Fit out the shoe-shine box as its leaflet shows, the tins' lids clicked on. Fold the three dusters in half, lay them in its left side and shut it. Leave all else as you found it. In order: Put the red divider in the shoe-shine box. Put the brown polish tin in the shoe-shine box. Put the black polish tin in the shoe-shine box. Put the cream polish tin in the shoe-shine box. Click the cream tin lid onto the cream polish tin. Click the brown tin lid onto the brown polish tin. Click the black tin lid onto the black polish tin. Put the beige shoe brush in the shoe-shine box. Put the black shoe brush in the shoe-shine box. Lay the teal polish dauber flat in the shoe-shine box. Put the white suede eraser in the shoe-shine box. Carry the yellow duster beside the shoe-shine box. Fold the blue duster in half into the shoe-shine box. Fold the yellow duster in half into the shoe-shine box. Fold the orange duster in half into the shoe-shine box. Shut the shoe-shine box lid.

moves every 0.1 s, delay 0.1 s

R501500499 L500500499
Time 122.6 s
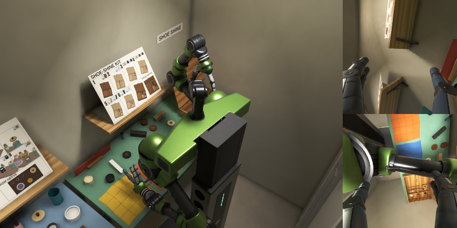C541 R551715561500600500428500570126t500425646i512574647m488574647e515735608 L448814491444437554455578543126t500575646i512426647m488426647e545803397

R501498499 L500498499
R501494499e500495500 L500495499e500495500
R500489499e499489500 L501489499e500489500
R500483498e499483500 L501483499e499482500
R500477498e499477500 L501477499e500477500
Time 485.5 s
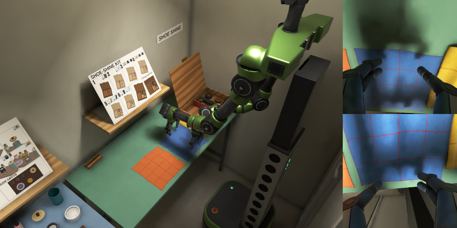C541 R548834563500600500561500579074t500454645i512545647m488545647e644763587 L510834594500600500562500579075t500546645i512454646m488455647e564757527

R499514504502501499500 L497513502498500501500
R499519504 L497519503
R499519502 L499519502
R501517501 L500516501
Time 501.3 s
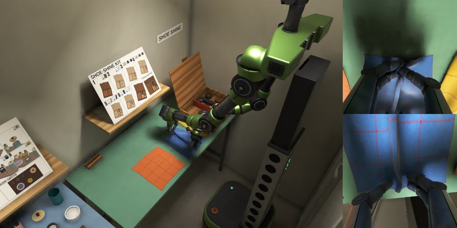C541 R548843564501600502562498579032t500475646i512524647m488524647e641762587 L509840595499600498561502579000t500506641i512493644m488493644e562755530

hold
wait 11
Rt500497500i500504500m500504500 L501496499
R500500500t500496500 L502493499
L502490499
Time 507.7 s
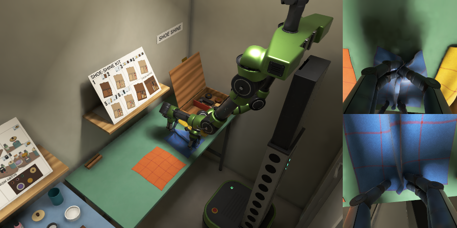C541 R545844565500600501562499579029t500472646i512516647m488519647e638762587 L510833595499600498561502579000t500506641i512493644m488494644e564757528

Ri500494500m500495500
Ri500494500m500494500
Ri500494499m500494499
Ri500494499m500498499
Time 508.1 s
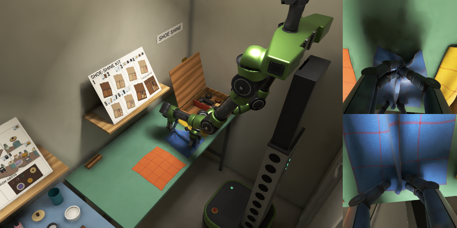C541 R546844565501600502562498579024t500473645i512510647m488517647e638762587 L510833595499600498562502579000t500506641i512493644m488494644e564757528

Ri500494499
Ri500495500
Rt500499500i500495500
Ri500495500 L501499500
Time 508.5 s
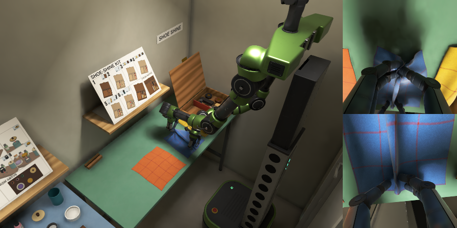C541 R546844565501600502562498579020t500473645i512505647m488516646e638762587 L510833595499600498561502579000t500506641i512493644m488494644e564757528

Rt500504499i500497498m500497499
Rt500514496i500490494m500490496
Rt500524491i500484490m500483493
Rt500523491i500483491m500483493
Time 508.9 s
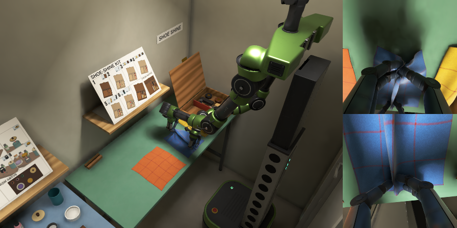C541 R545844565501600502562498578000t500486641i512497642m488504642e638762587 L510833595499600498561502579000t500506641i512493644m488494644e564757528

Rm500487495
Rt500515494i500485494
Ri500485493
Rt500516493i500485493m500494498
Rt500517492i500484492m500493497
hold
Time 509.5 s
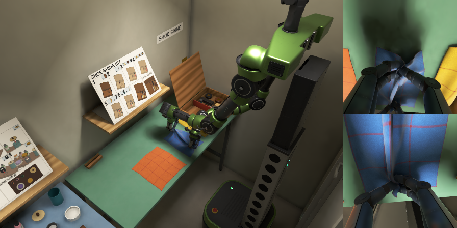C541 R546844565501600501562498579000t500486642i512496644m488499641e638762587 L510833595499600498562502579000t500506641i512493644m488494644e564757528

Rm500493497
hold
Rt500518492
hold
hold
Rm500492496
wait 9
R502497501 L501497500
R503492501 L501495500
R504485501 L501491500
R505480501 L501489500501500500500
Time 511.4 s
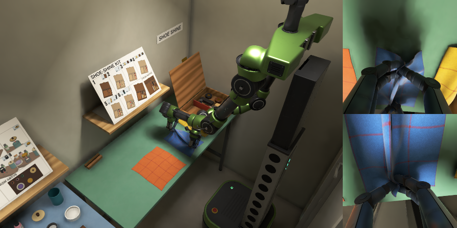C541 R546842565501600502562498578000t500486642i512496644m488499642e640762587 L509832595499600498562502579000t500506641i512493644m488494644e564757528

R505477500499499500500 L501487499
R505476500 L501487499
R505476500 L501487499502500500500
R506477500500500501500 L502487500502500501500
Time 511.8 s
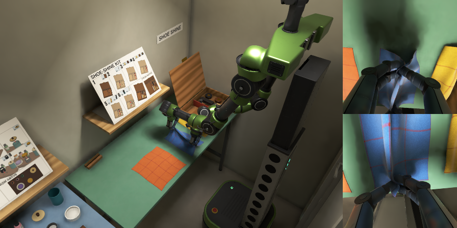C541 R547834565501600501561499579000t500486642i512496644m488499642e643763588 L510828594499600500562501579000t500506641i512493644m488494644e565757527

R505477500 L502487499502500502500
R506477499501500502500 L503487499502500503500
R506478498502500502500 L504489498502500503500
R506480498502500503500 L504490498502500502500
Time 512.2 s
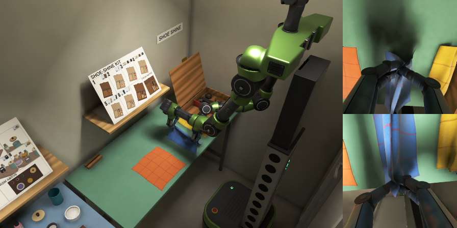C541 R549826565499600501561500579000t500486642i512496644m488499642e647763588 L510824594496600502562501579000t500506641i512493644m488494644e568759525

R504484498 L503491499502500502500
R504488499501500502500 L502493499
hold
hold
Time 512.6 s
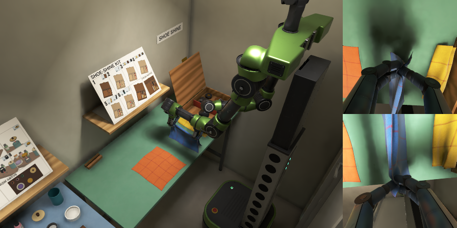C541 R550822565496600503561500579000t500486642i512496644m488499642e649764588 L511822594495600504562500579000t500506641i512493644m488494644e570760523

L501499500
hold
hold
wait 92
R503494499 L503494499501500501500
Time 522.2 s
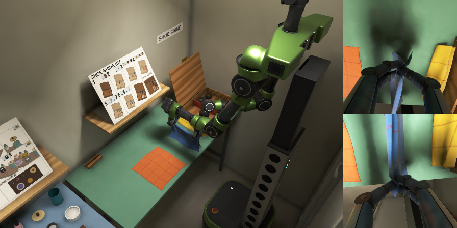C541 R550822565496600503561500579000t500486642i512496644m488499642e649764588 L511822594495600504562500579000t500506641i512493644m488494644e570760523

R505489499501500501500 L505489499501500502500
R509482500502500502500 L509482501502500503500
R512478502503500503500 L512478502503500503500
R514476505 L514476505503500504500
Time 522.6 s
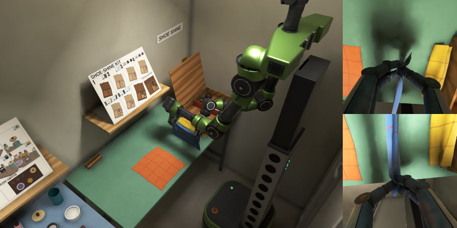C541 R552817565494600505562500579000t500486642i512496644m488499642e652764588 L512817594492599506561500579000t500506641i512493644m488494644e573761521

R515477508502500502500 L515477508504500504500
R516480513 L516481513504500505500
R517484516 L517485517504499505500
R517488519 L517488520503500504500
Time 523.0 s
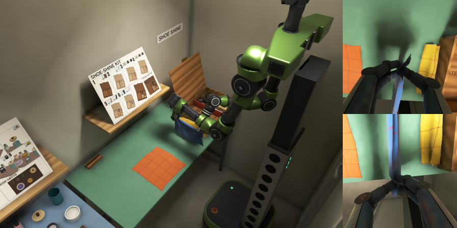C541 R557810569492599506562500579000t500486642i512496644m488499642e657765589 L517810598487599510561500579000t500506641i512493644m488494644e577762519

R517491521 L517490522503500504500m500513494
R515492523 L516492523503500503500
R515494524 L516494524503500503500
R514495524 L514496524503500503500
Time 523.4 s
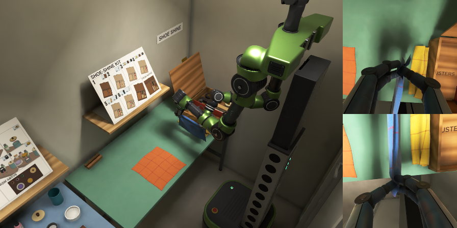C541 R562807577492599506562500579000t500486642i512496644m488499642e662765590 L523807606483598513561500579000t500506641i512493644m488494644e579762520

R515497524 L514497524503500503500
R513497525 L513498525503500503500
R512498525 L512498525503500504500
R510499526 L509499526503500504500
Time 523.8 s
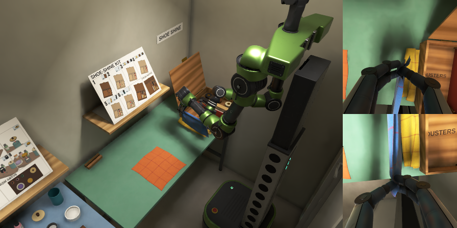C541 R566806585492600506562500579000t500486642i512496644m488499642e666765589 L527807615479596516561500579000t500506641i512493644m488494644e579762523

R508500527 L508500527503500504500
R506500527500500499500 L506500527503500503500
R505500528 L505500528503500503500
R505500527499500499500 L505500527503500503500
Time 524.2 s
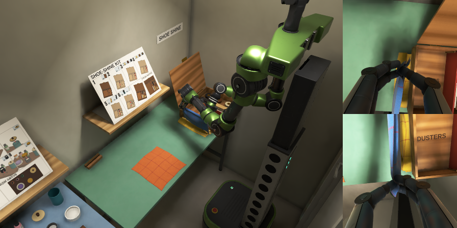C541 R568807595493600506562500579000t500486642i512496644m488499642e667765589 L529807624475595519561500579000t500506641i512493644m488494644e578761527

R506500527499500499500 L506500527
R508501526499500498500 L509500526502500502500
R511501525 L512501525
R514503524 L514503523
